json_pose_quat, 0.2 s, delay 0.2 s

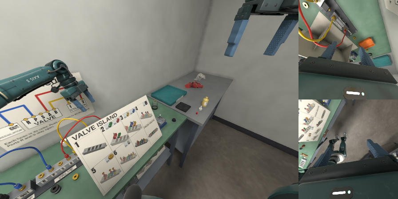R 366 -311 1400, 0 0 -100, 0 -100 0, 110. L 593 264 1113, -4 -33 -94, 97 -24 4, 70. Base. Camera 117 -11 1438, 83 -11 -55, -13 -99 0
{"right": {"position": [0.366, -0.311, 1.400], "rotation": [0.000, 1.000, 0.000, 0.000], "gripper": 0.110}, "left": {"position": [0.593, 0.264, 1.113], "rotation": [0.119, 0.777, 0.606, -0.121], "gripper": 0.070}, "base": [0.000, 0.000, 0.000]}

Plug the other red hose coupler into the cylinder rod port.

{"left": {"position": [0.596, 0.281, 1.199], "rotation": [0.042, 0.832, 0.553, -0.035]}}
